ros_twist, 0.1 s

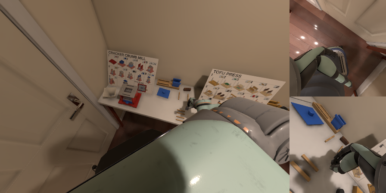R 190 -500 895, 0 0 -100, 77 -63 0, 18, tips 13 23 104, 17 53 105, 3 54 105. L 159 204 618, 53 -68 -51, 27 -43 86, 81, tips 13 10 103, 18 -89 104, 3 -90 105. Base. Head -29 57. Camera 50 -35 1562, 48 -26 -84, -48 -88 0

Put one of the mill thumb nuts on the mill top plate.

right_twist: {linear: {x: 0.090, y: 0.102, z: 0.052}, angular: {x: 0.02, y: -0.02, z: 0.69}}
right_gripper: {position: 0.003}
right_thumb: {thumb_x: 0.006, thumb_y: 0.015, thumb_z: -0.011}
right_index: {index_x: 0.000, index_y: 0.000, index_z: 0.000}
right_middle: {middle_x: 0.000, middle_y: 0.000, middle_z: 0.000}
left_twist: {linear: {x: 0.000, y: 0.000, z: 0.000}, angular: {x: 0.00, y: 0.00, z: 0.00}}
left_gripper: {position: 0.081}
left_thumb: {thumb_x: 0.000, thumb_y: 0.000, thumb_z: 0.000}
left_index: {index_x: 0.000, index_y: 0.000, index_z: 0.000}
left_middle: {middle_x: 0.000, middle_y: 0.000, middle_z: 0.000}
cmd_vel: {linear: {x: 0.000, y: 0.000}, angular: {z: 0.00}}
head: {pan: 0.00, tilt: 0.00}
